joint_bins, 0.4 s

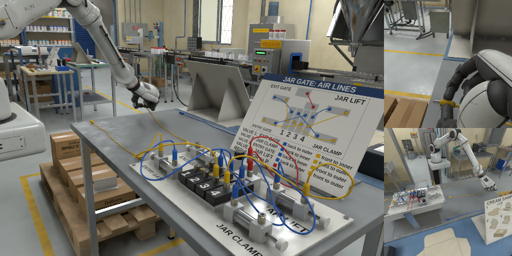R joints -29 59 79 33 -12 24, 786 427 41, 17 54 -82, 97 -24 4, 0, tips 25 52 154, 29 79 156, 9 62 95, -14 58 84, -30 57 76. Torso joints 582. Base. Camera -2 -849 390, 63 72 -29, 76 -65 2

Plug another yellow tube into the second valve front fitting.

131 85 163 103 116 120 0 129 134 124 129 122 124 128 130 125 127 130 126 127 129 126 128 128 128 128
